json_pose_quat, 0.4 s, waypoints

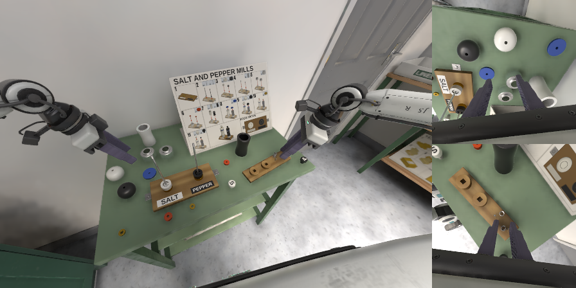R 448 -353 40, 15 25 -96, 84 -54 0, 25. L 522 212 87, 15 -31 -94, 89 46 0, 55. Base. Camera 148 -17 470, 68 -14 -72, -21 -98 0
{"right": {"position": [0.448, -0.353, 0.040], "rotation": [0.071, -0.868, -0.475, -0.128], "gripper": 0.025}, "left": {"position": [0.522, 0.212, 0.087], "rotation": [0.148, 0.513, 0.840, -0.092], "gripper": 0.055}, "base": [0.000, 0.000, 0.000]}

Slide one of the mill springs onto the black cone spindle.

{"right": {"position": [0.447, -0.354, 0.041], "rotation": [0.074, -0.866, -0.477, -0.130], "gripper": 0.008}, "left": {"position": [0.522, 0.211, 0.087], "rotation": [0.150, 0.513, 0.840, -0.091]}}
